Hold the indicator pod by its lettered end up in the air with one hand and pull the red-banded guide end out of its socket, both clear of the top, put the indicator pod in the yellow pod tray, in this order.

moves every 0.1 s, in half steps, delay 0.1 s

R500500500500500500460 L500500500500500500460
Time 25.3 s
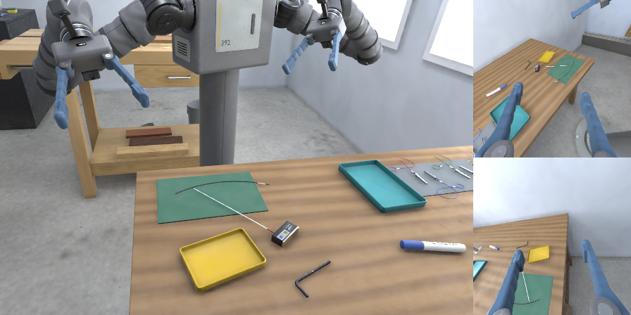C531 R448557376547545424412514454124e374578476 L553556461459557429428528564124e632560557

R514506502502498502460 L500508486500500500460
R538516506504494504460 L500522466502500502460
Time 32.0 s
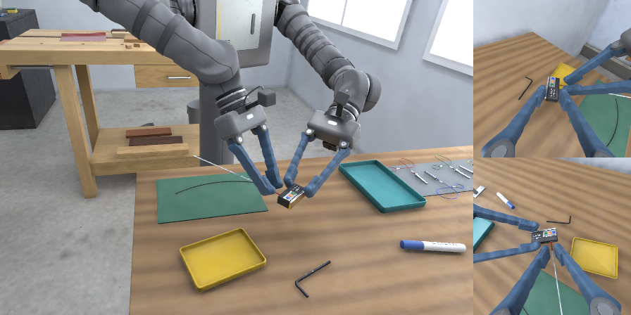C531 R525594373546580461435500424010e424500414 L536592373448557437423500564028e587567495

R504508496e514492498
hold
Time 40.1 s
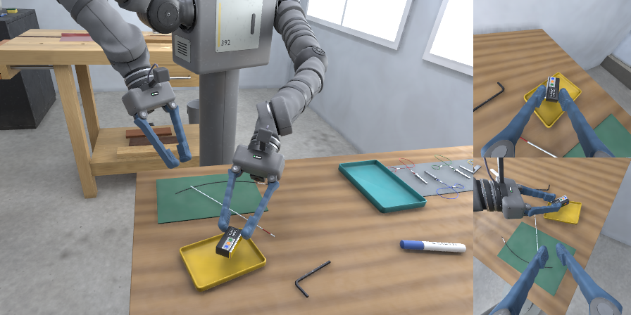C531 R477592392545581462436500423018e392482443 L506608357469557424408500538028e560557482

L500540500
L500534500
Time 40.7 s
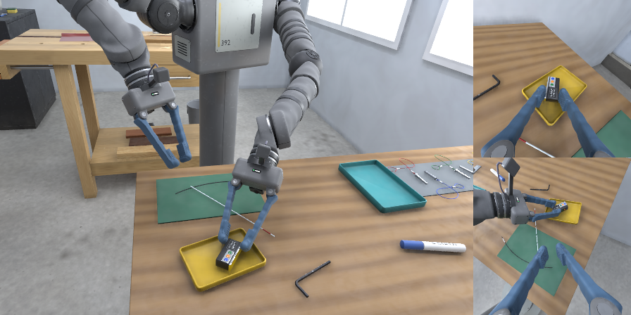C531 R477592392545581462436500423018e392482443 L506615357469557424408500538028e557560483

hold
L500502500500500500510
hold
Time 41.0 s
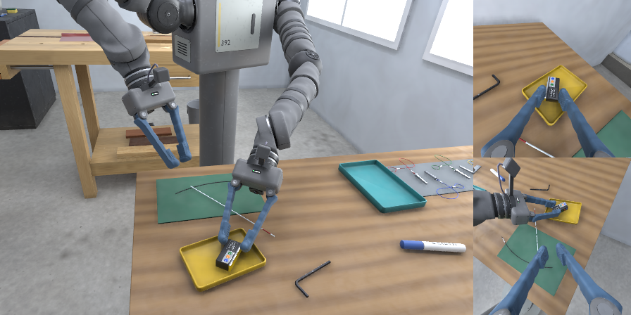C531 R477592392546581462436500423018e392482443 L506615357469557424408500538028e557560483

hold
hold
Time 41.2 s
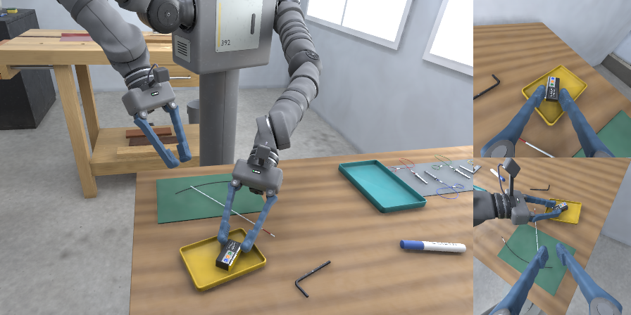C531 R477592392546581462436500423018e392482443 L506616357469557424408500538038e557561483

L500496502
L503484506
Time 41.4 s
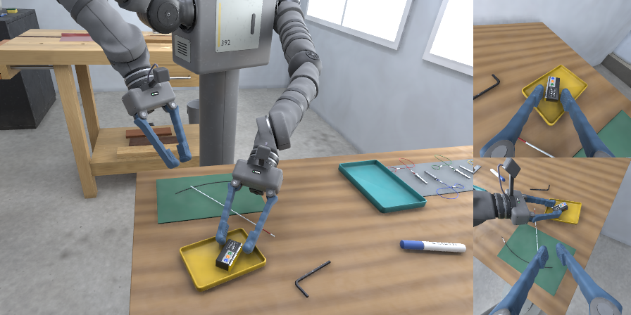C531 R477592392546581462436500423018e392482443 L506616357469557424408500538038e557561483

L506468515
L513446528
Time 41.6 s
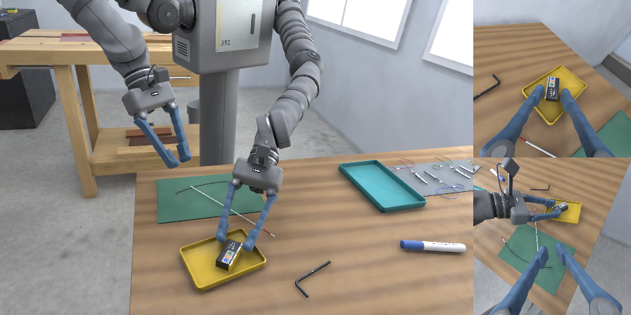C531 R477592392546581462436500423018e392482443 L507614358469557424408500538038e559560483

L517428542
L524420557
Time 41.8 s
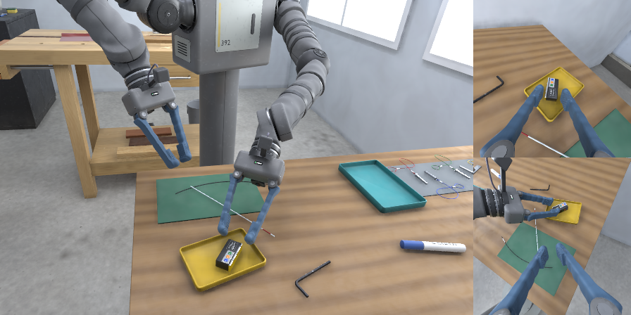C531 R477592392546581462436500423018e392482443 L508608361469557424407500538038e566558484

L527420566
L526430568
